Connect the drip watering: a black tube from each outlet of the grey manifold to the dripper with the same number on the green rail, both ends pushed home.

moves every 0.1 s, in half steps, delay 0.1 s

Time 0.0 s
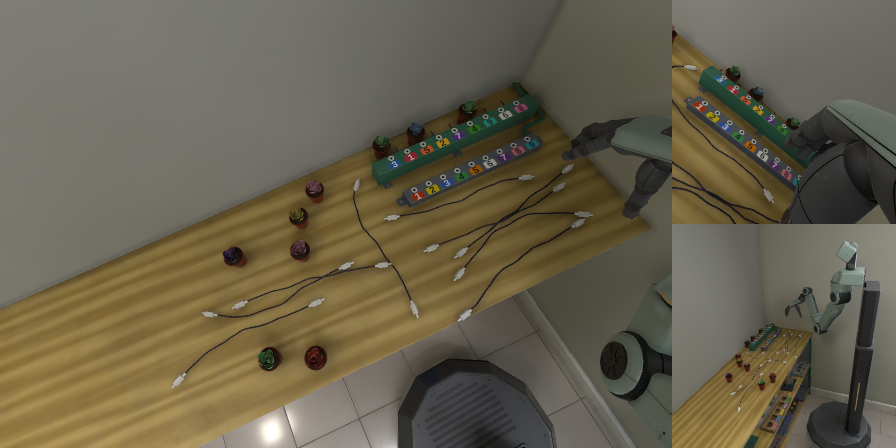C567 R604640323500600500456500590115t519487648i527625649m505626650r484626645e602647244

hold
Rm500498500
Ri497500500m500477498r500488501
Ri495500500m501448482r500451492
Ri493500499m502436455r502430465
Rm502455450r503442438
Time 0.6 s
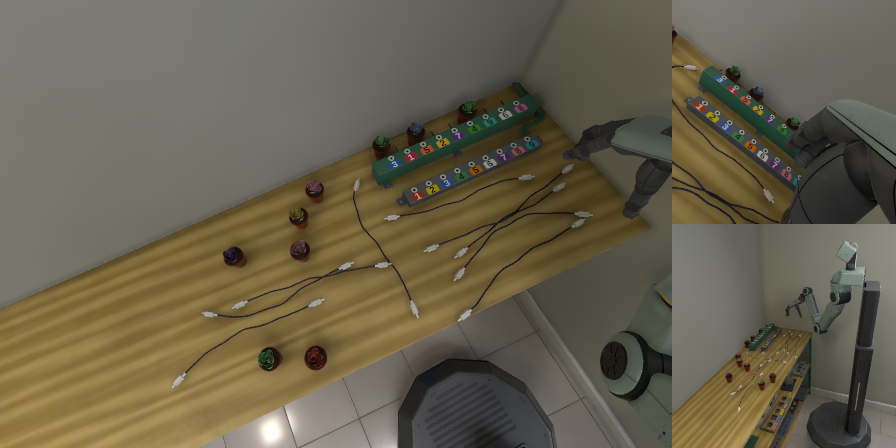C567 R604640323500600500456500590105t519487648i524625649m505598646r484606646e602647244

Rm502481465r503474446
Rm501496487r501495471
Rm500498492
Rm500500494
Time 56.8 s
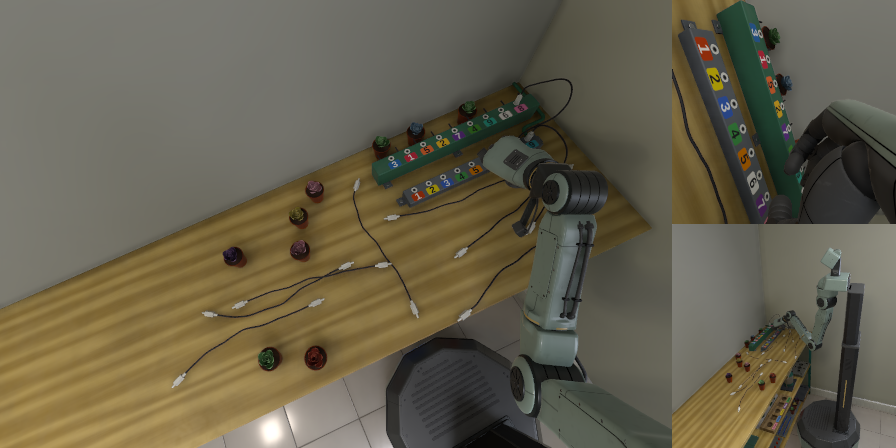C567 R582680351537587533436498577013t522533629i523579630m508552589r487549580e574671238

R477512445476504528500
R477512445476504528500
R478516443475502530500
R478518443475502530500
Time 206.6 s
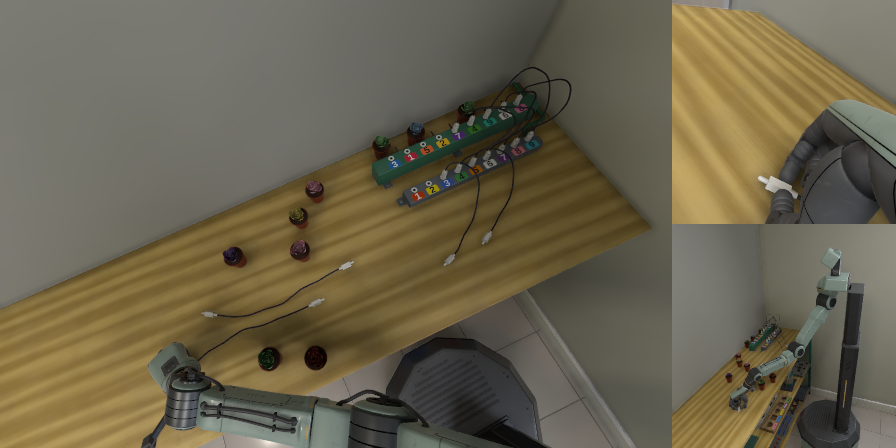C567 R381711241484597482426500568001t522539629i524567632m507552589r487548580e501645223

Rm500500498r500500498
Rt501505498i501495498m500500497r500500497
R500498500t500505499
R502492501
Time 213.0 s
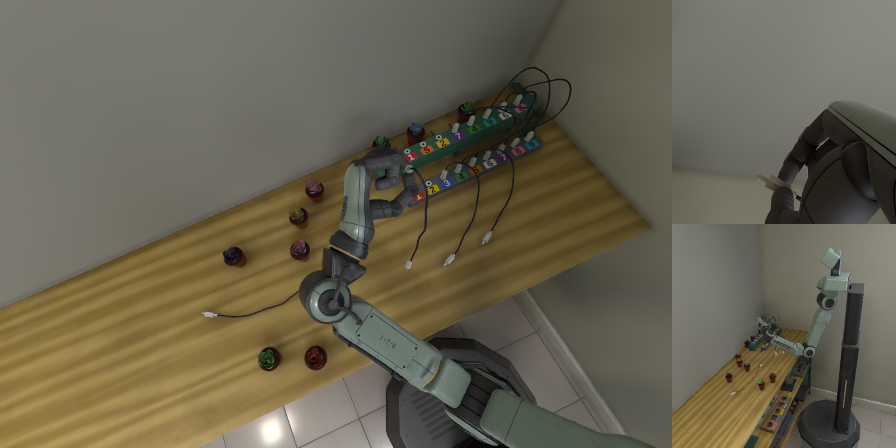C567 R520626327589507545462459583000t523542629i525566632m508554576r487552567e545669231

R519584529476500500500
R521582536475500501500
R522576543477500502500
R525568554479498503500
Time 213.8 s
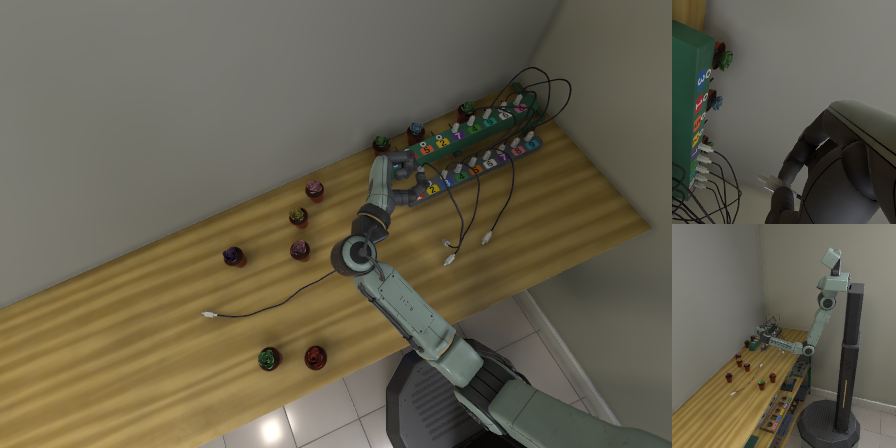C567 R532659348589522539462488592000t523542629i525566632m508554576r487552567e550669237

R544538594487498505500
R544540594489498504500
R543540591491498505500
R540540583491498505500
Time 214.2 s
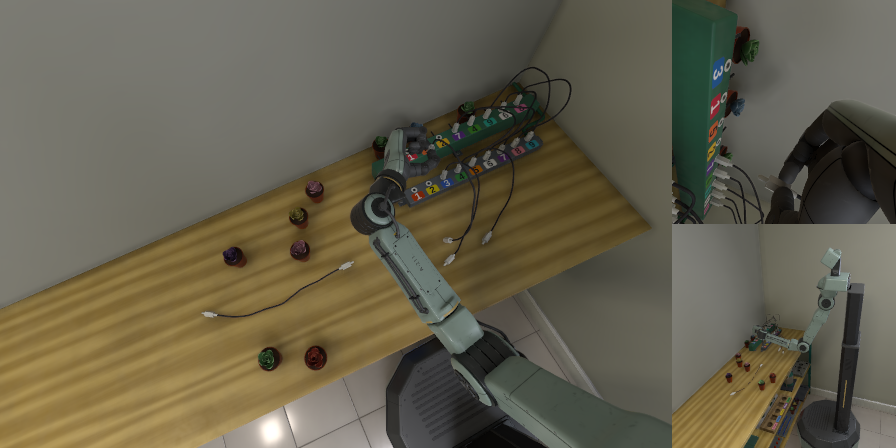C567 R541669368589528537463497593000t523542629i525566632m508554576r487552567e549665248

R535540576493496506500
R529538565496496505500
R525532554496498503500
R519528544
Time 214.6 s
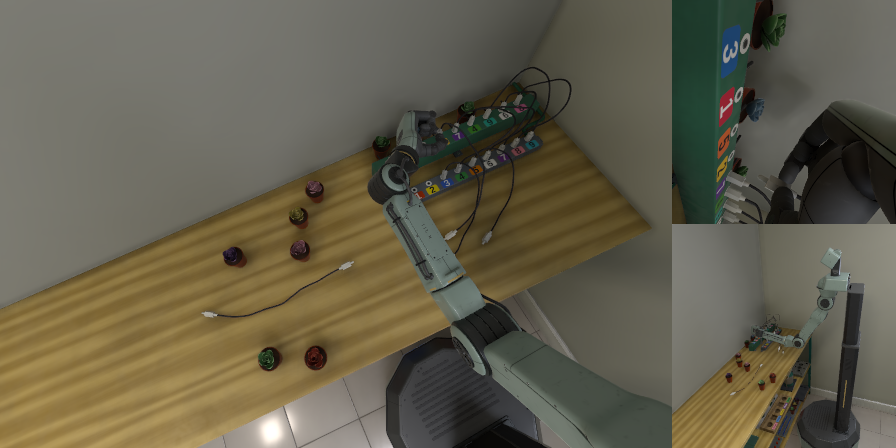C567 R550678384588532535462501593000t523542629i525566632m508554576r487552567e549660259

R514526535
R509520524
R507514514
R503508508t503523487i506476481
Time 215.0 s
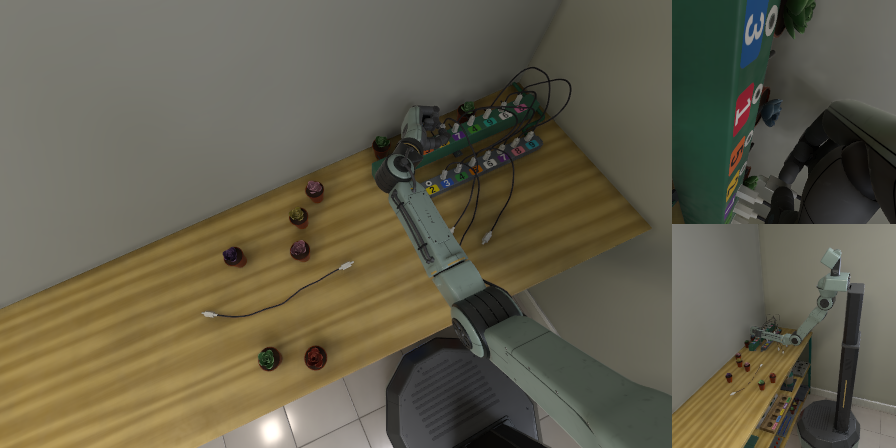C567 R553684392588533535462502593000t523542629i525566632m508554576r487552567e549657265

Rt502519490i505480484m500500499r499501499
Rt501514493i504483488m500501498r499501498
Rt501511495i503486490
Rr500499500
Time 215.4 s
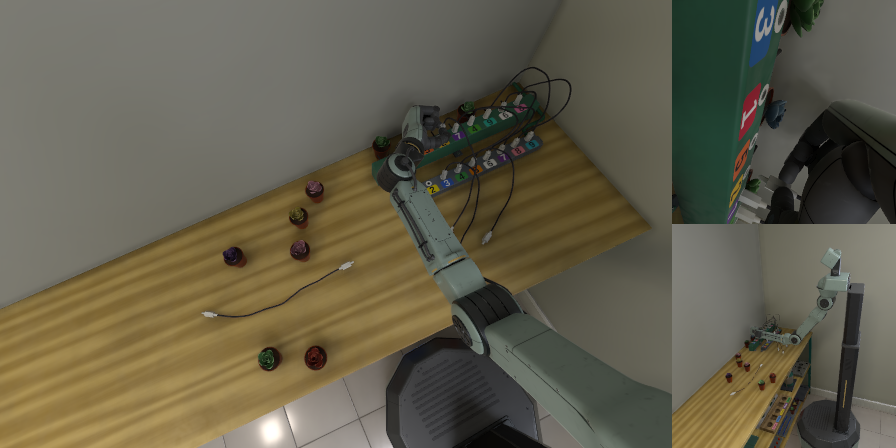C567 R554685393587533535462502592000t523542629i525566632m508554575r486553566e549656266

R501500498m500499501
R499506497
R500514496
R499516497
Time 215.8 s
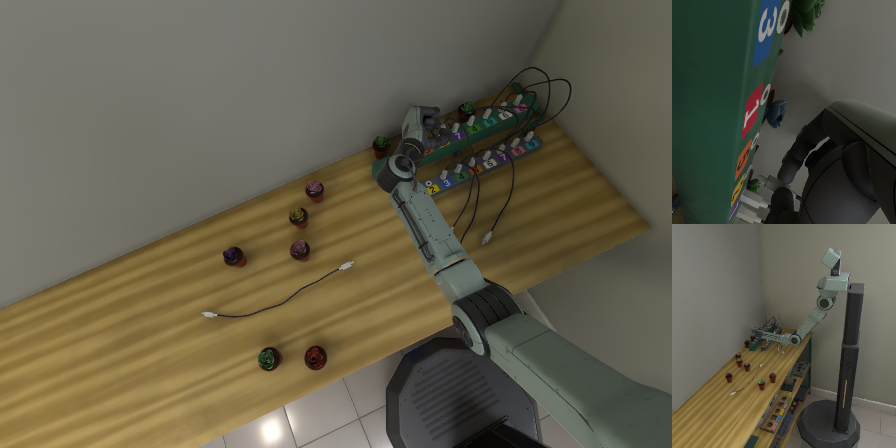C567 R554686393587533535462502592000t523541629i526566632m508554575r486552566e550657266

R500516500
R500512500
R501512498t502513494i502485490m500500501r500500501
R500512500t502515493i502483488
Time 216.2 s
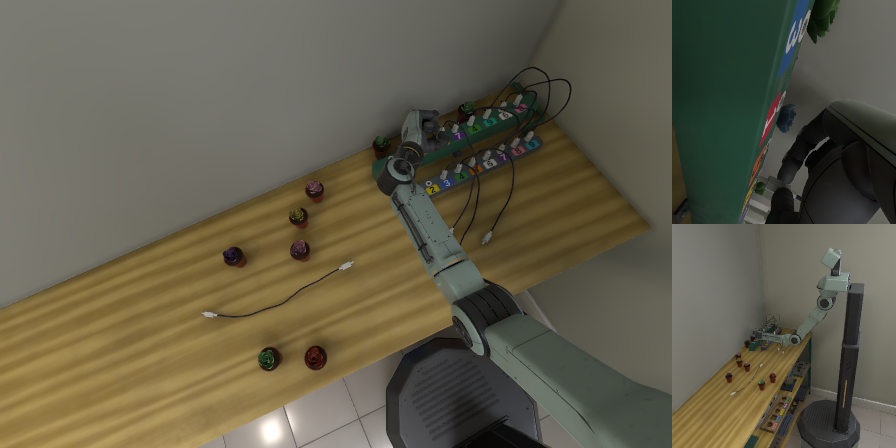C567 R554688392587533536462501592000t522541629i526566632m508554575r486552566e549657266

R500512500497500501500t503518491i503481486
Rt504520489i505479484
Rt505523488i505477482
Rt505525486i505475480
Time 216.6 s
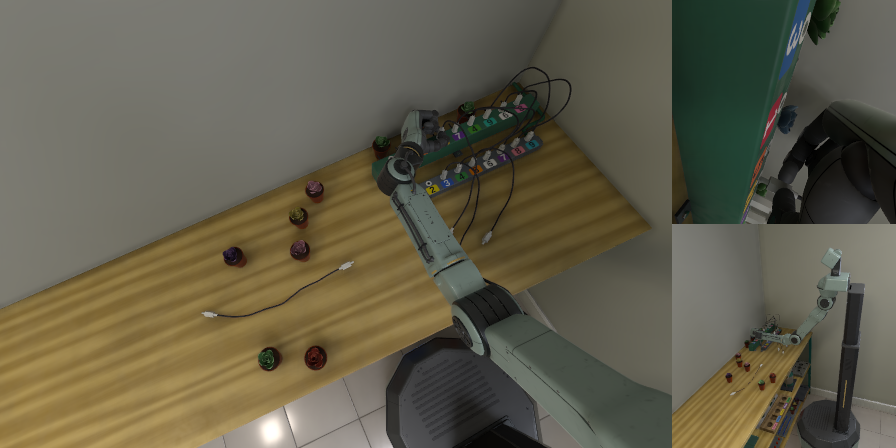C567 R553689393587534536462502592000t521541629i525566632m508554576r486552567e549656266

Ri506475480
R501508498
R501500498
R500490500
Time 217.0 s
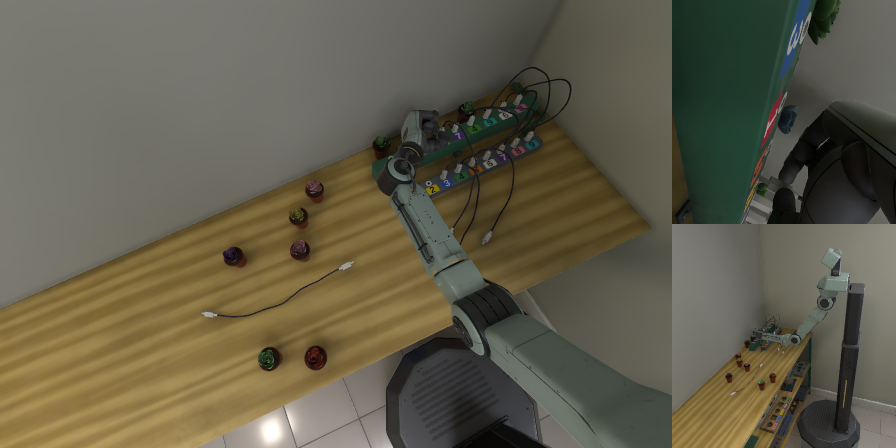C567 R553689392587534536462502592000t521541629i525566632m508554576r486552567e549657266

hold
R500494500t504521489i505478483m500500499
Rt504517492i504482487m500501498r500501498
R500498500t503513495i503485490
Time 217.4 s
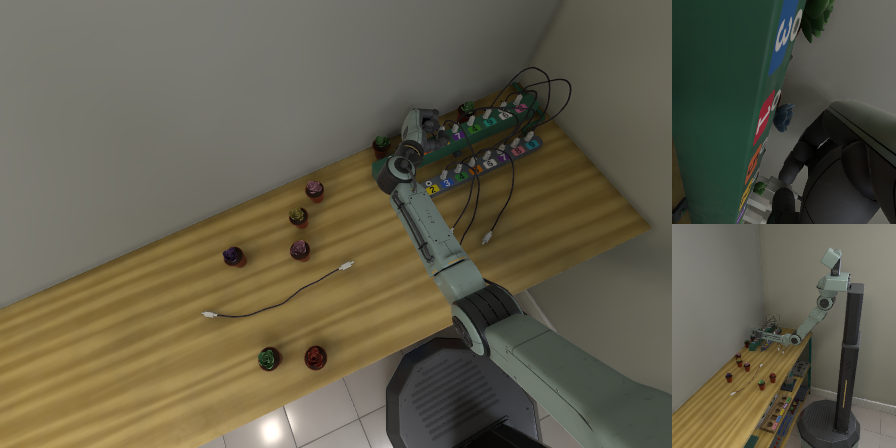C567 R553688392587534535462502592000t521541629i525566632m508554576r486552567e550657266

Rt503511495i503486490r500500499
Rm500500501r500500501
R500500500
R500506500
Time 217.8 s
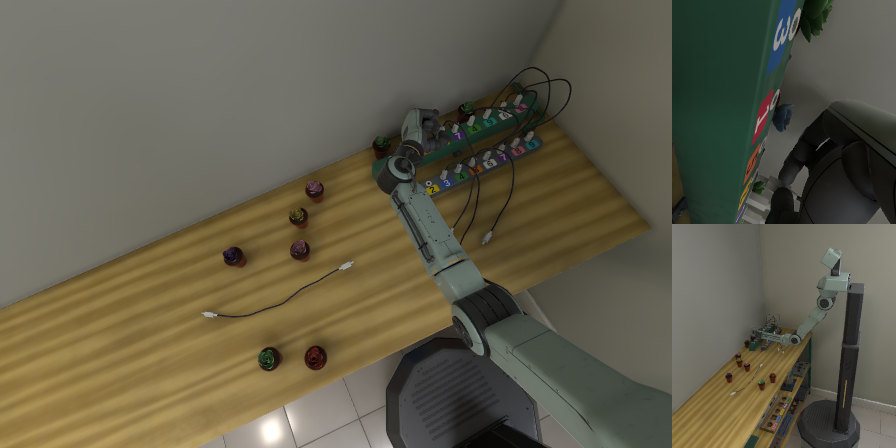C567 R553687392587534535462502592000t523541629i525565632m508555574r486552566e550657266

R501512503
R501514503
R500512500
R501510498t502513494i503486490m500499501r500499501
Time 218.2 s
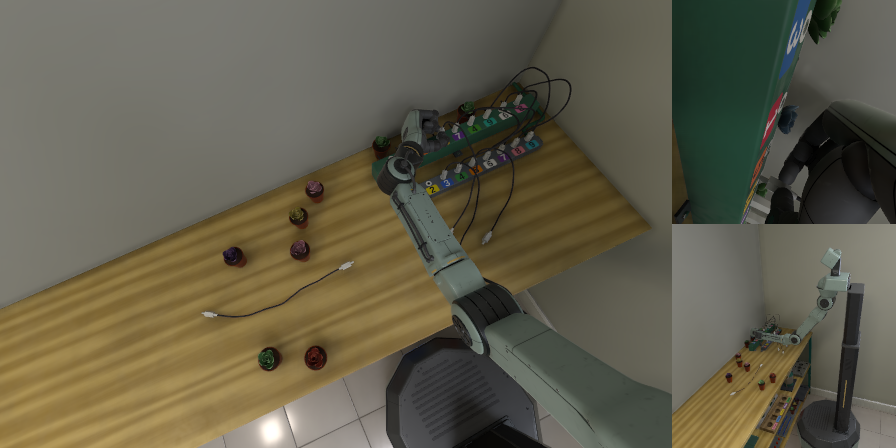C567 R553689393587534535462502592000t523541629i525565632m508555575r486552567e549656266

Rt503516493i504484489
Rt503518491i504481486
Rt504521490i505479485
R501508498t504524487i505477482
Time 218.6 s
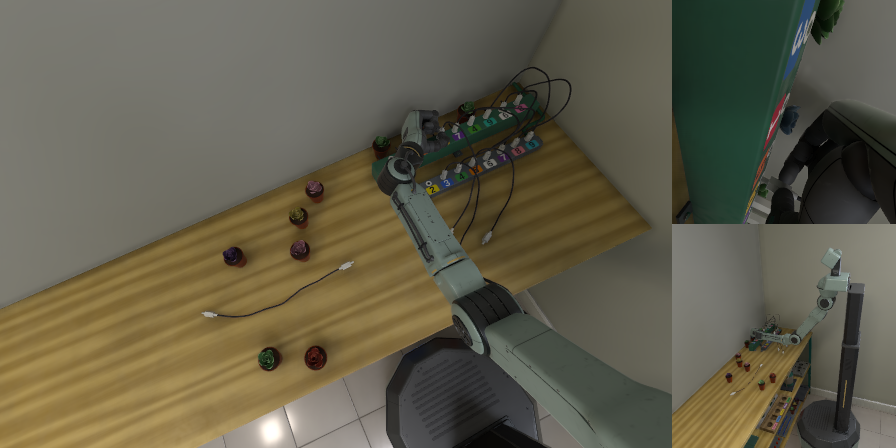C567 R554689393587534536462502592000t522541629i525565632m508554576r486552567e549656266

R500514496t504525486i506476481
R499520493
R499524493
R500526491
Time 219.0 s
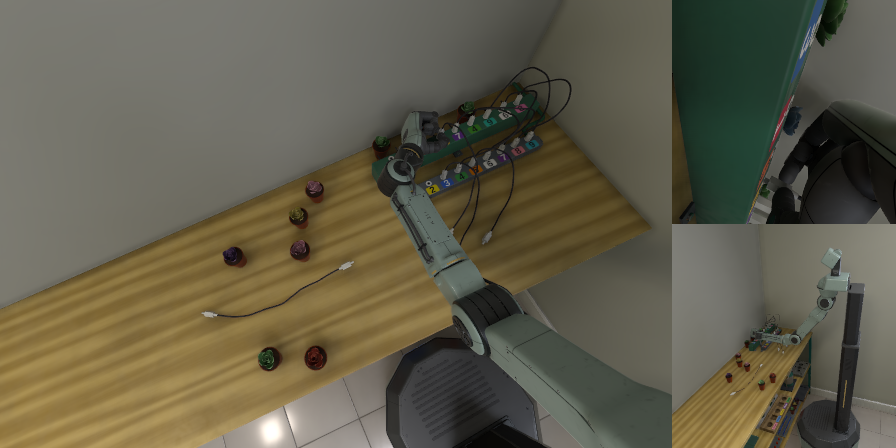C567 R553690393587534536462501592000t522542629i525566632m508554576r486552567e549656266

R502532492
R502536490t505525485i506475482
R504536491
R504538491
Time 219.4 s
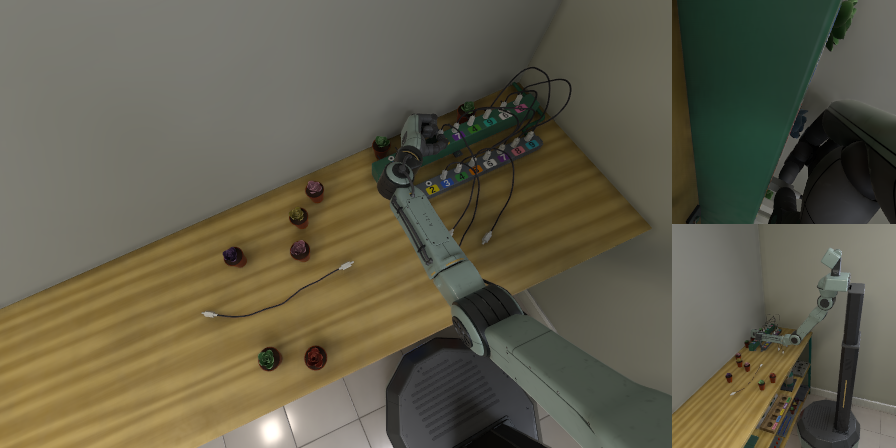C567 R553692392587533536462500592000t520543629i524567632m508554576r486552567e549656266

R504538491
hold
hold
hold
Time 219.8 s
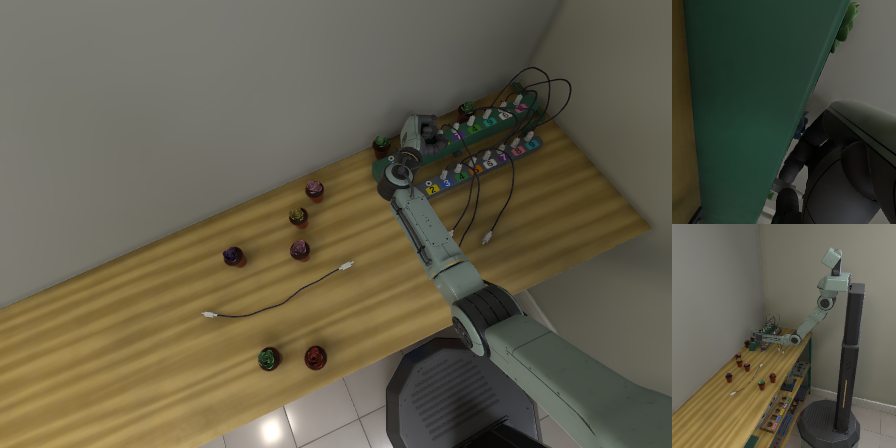C567 R553692392587533536462500592000t518543629i524567633m508554576r486552567e549656266

hold
hold
R504522495
R501510498
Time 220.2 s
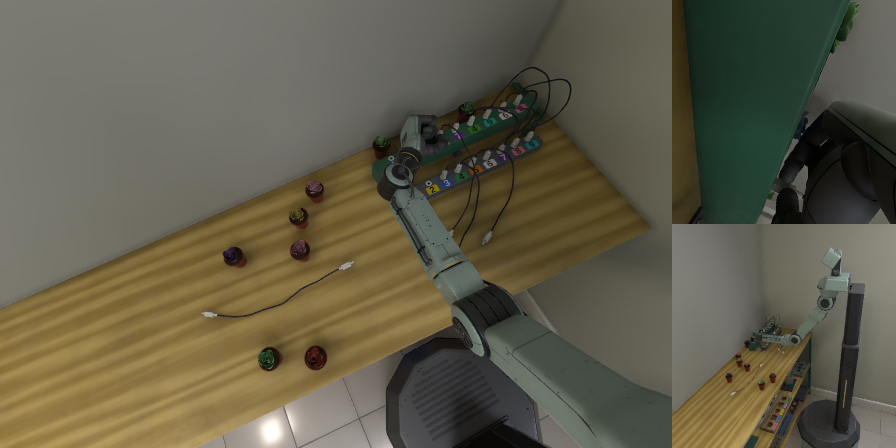C567 R553692392587533536462500592000t518543629i524567633m508554576r486552567e549656266

R501502498
R500494500
R500494500
hold
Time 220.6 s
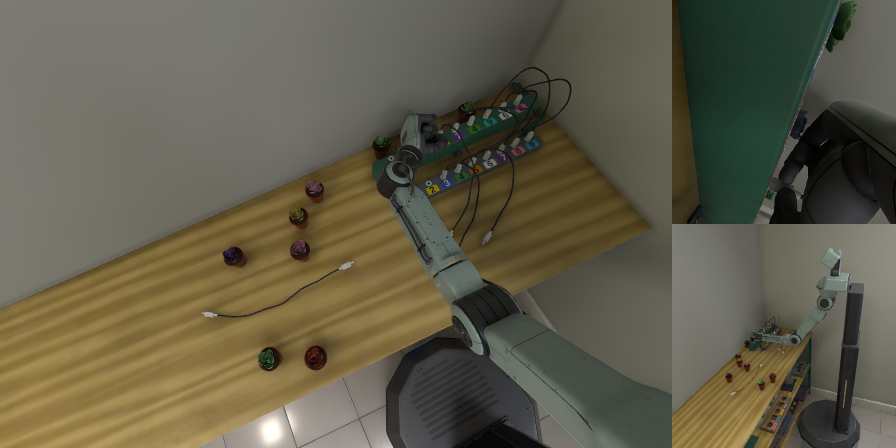C567 R553692392587534535462502592000t520543629i524566633m508554576r486552567e549657266

hold
R500498500t503513493i503486491
R500500500t499500500i500499500
Rt500499500i500501500
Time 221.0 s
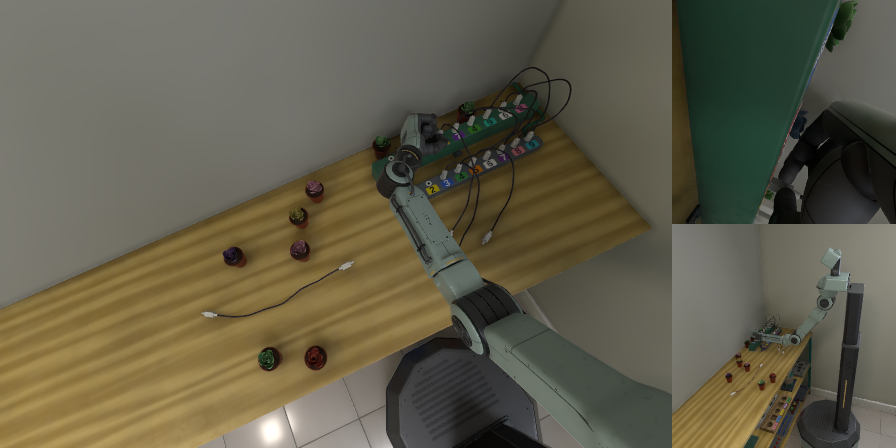C567 R553692392587533535462502592000t520542629i525566633m508554576r486552567e549656266

R500500500
Rt500499500i500501500
R500498500t500499500i500501500
R492490494t500495499i499505499m500500501r500500501
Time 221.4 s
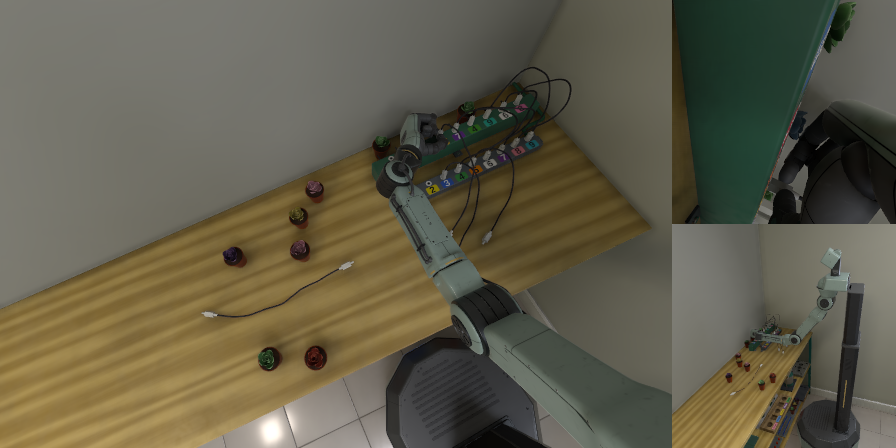C567 R553692392587534535462502592001t520541629i524568633m508554576r486552567e549656266

R479482488499498502500t501491499i498511498m500499506r500498505
R474476481496496505500t502490500i499511498m500498509r501497508
R474468476493496510500t501495500m500498509r501497508
R478464472488496516500t501499500i500502499m500500507r500499506
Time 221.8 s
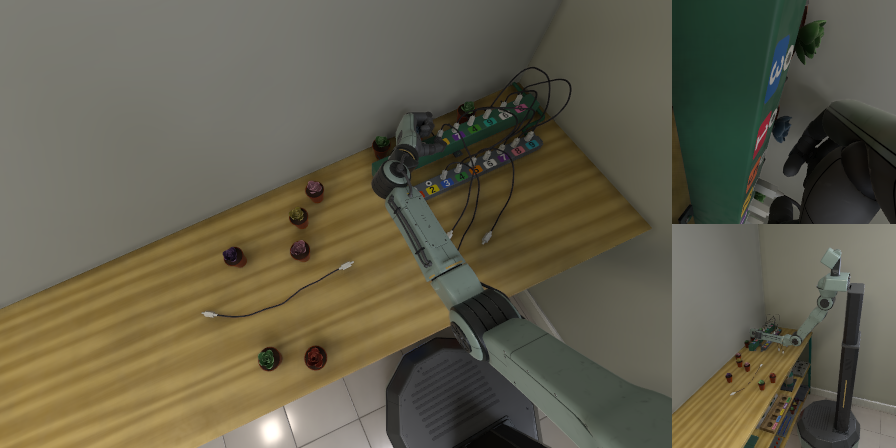C567 R549687389586537536460503592015t521531629i523579631m508552583r486549574e549658264

R485462466483494523500t501502500r500500504
R487462463479492526500t501502500m500501503
R491466458478492527500
R495474455477492529500r500500501
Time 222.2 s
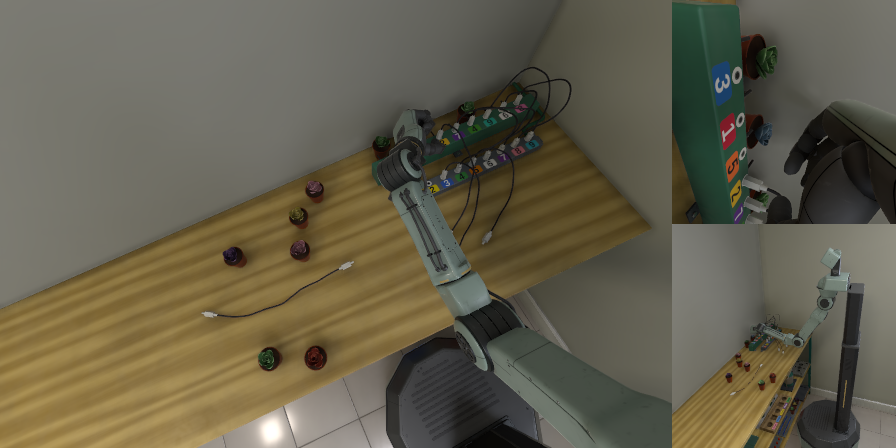C567 R544680382575555535454507588014t522533629i523580630m508552589r487548579e551660260

R500482453477490529500
R508494451477490529500
R514502447477492529500
R517506446477492529500
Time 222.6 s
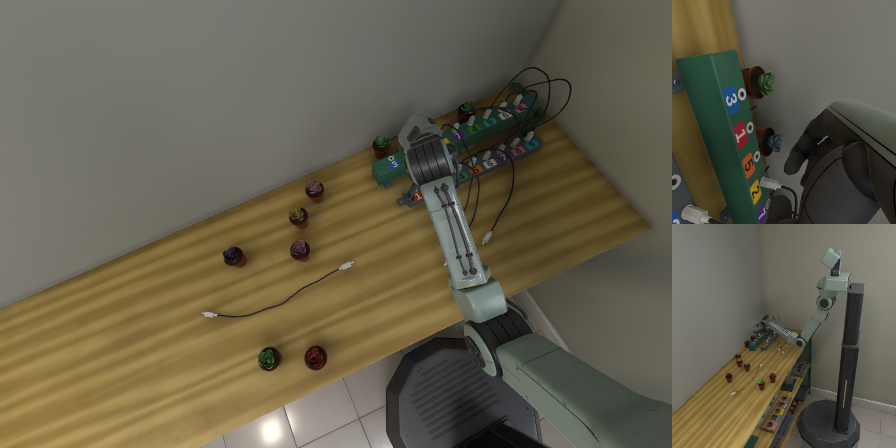C567 R544678371558575530445510583014t522533629i523580630m508553589r487548580e555663257

R519510445476492528500
R521512446476492528500
R521514446476492528500
R521514446476492528500
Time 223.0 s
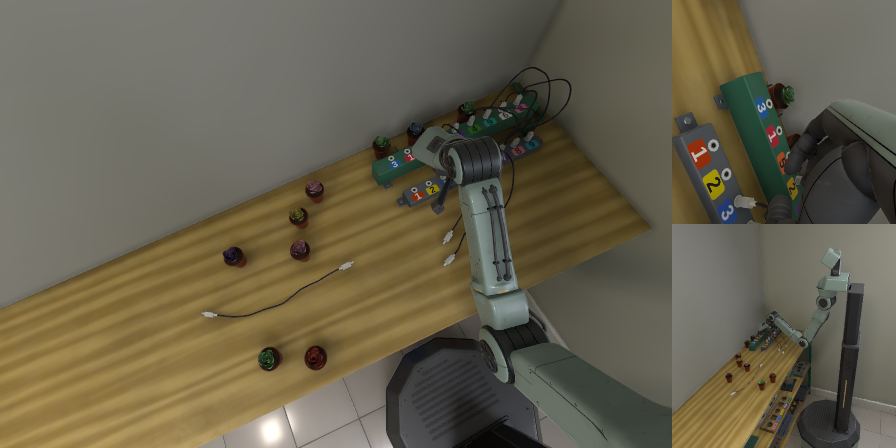C567 R547680358539590520436511576014t522533629i523580630m508553589r487548580e562665254

R520514448477492529500
R520514448477492529500
R519516445475492530500
R520524443475492530500
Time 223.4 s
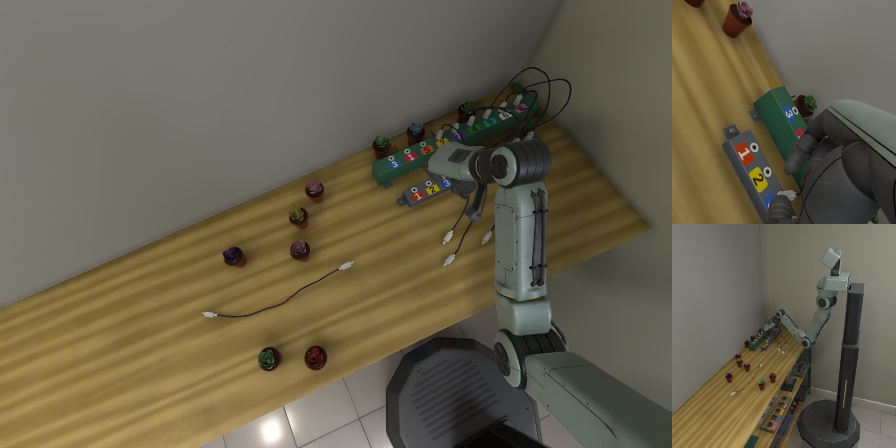C567 R550683346517598507429508570014t522533629i523580630m508553589r487548580e568667251

R518528444477492529500
R516532448478492527500
R511536452479492526500
R509532462483494521500
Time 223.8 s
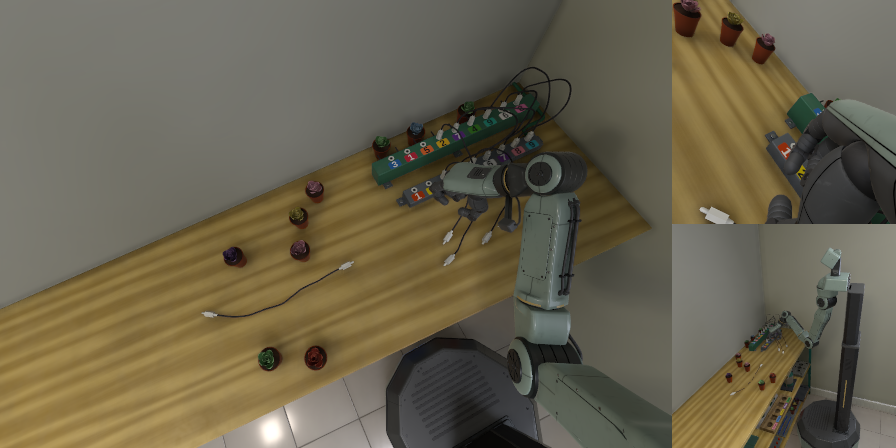C567 R552689333496600491423503564014t522533629i523580630m508553589r487548580e574669246

R507526472486496516500
R502518481489496510500
R502512487492496507500
R501508494
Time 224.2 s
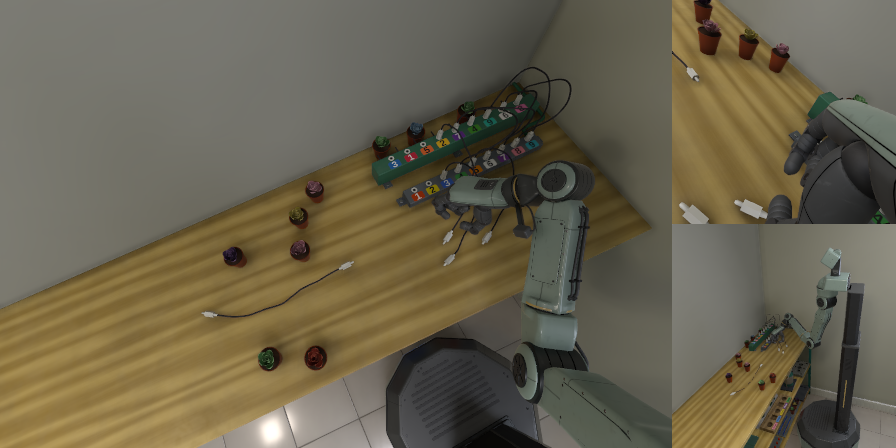C567 R552694327486597482421500561014t522533629i523580630m508553589r487548580e576669243

hold
hold
hold
R505504503504500497500
R509512504507502494500
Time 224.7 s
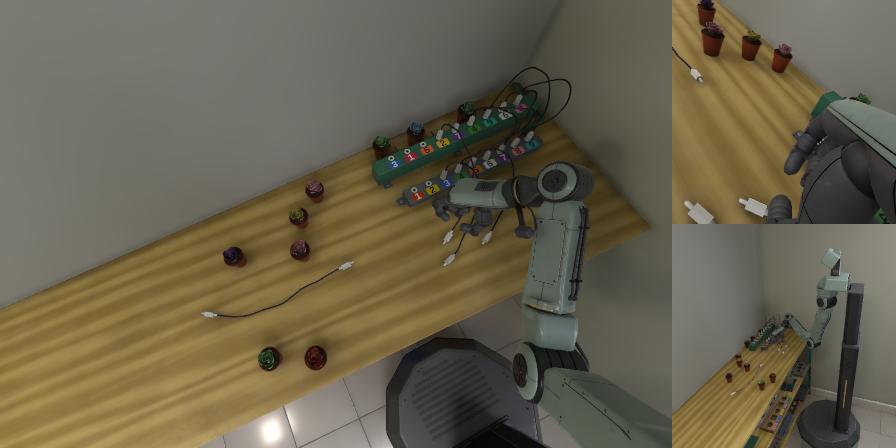C567 R552695326485597481420500560014t522533629i523580630m508553589r487548580e576669243

R511516505508502493500
R511518505509502491500
R511518505511502492500
R511518505511502492500
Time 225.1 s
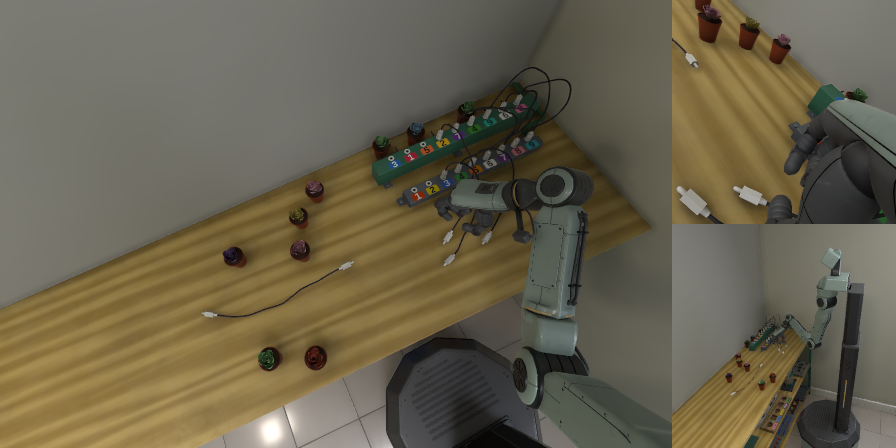C567 R555698328490599486421500561014t522533629i523580630m508553589r487548580e576670240

R511516505511500492500
R508514502508500493500
R504506502
hold
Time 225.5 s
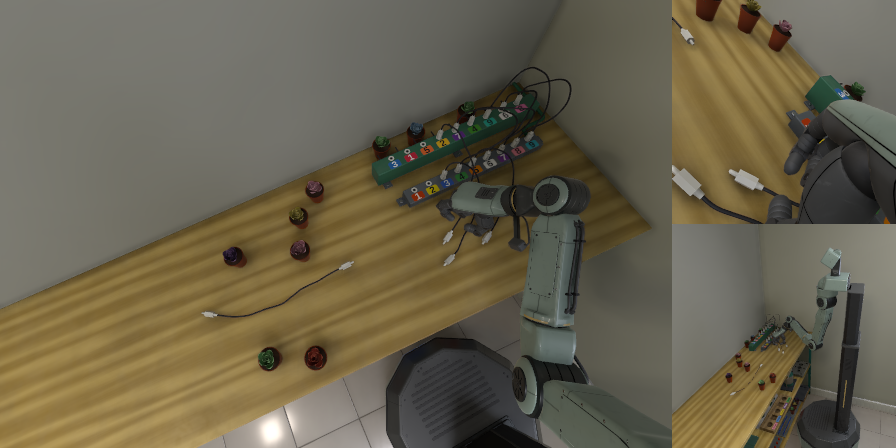C567 R557702329496600494421500562014t522533629i523580630m508553589r487548580e575671237

R502500501
hold
R498500499
R490506493497500496500
